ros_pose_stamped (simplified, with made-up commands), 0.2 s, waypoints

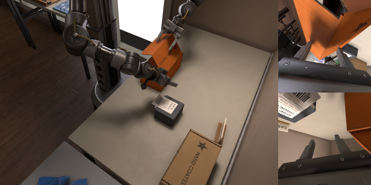R 595 -270 147, 46 63 -63, -87 45 -19, 60. L 451 -103 223, -21 -62 -76, 96 1 -27, 76. Base. Camera 840 -954 884, -35 54 -76, 83 55 1
right_pose: {position: {x: 0.5953, y: -0.2696, z: 0.1469}, orientation: {x: -0.504, y: 0.748, z: 0.149, w: 0.406}}
right_gripper: {position: 0.0601}
left_pose: {position: {x: 0.4511, y: -0.1026, z: 0.2229}, orientation: {x: 0.627, y: 0.697, z: -0.319, w: 0.136}}
left_gripper: {position: 0.0765}
base: {forward: 0.0000, left: 0.0000, turn_left: 0.000}

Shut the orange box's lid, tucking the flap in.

right_pose: {position: {x: 0.6143, y: -0.2202, z: 0.1331}, orientation: {x: -0.587, y: 0.721, z: 0.168, w: 0.328}}
left_pose: {position: {x: 0.4525, y: -0.1023, z: 0.2215}, orientation: {x: 0.628, y: 0.697, z: -0.317, w: 0.140}}
left_gripper: {position: 0.0761}
